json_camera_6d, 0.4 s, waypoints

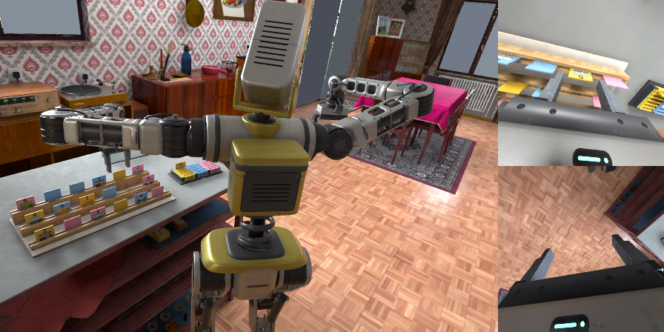R 307 -119 1242, -10 89 44, -98 -1 -21, 110. L -492 1 1184, -10 89 45, 67 -27 69, 62. Base. Camera 684, 10 -89 -44
{"right": {"position": [0.307, -0.119, 1.242], "rotation": [0.184, 0.456, -0.871, -0.977, -0.009, -0.212], "gripper": 0.110}, "left": {"position": [-0.492, 0.001, 1.184], "rotation": [-0.733, -0.369, 0.572, 0.673, -0.271, 0.688], "gripper": 0.062}, "base": [0.000, 0.000, 0.000]}

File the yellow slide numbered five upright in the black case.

{"right": {"position": [0.307, -0.119, 1.242], "rotation": [0.184, 0.456, -0.871, -0.977, -0.009, -0.212], "gripper": 0.110}, "left": {"position": [-0.497, 0.024, 1.198], "rotation": [-0.732, -0.376, 0.568, 0.672, -0.266, 0.691], "gripper": 0.062}, "base": [0.000, 0.000, 0.000]}
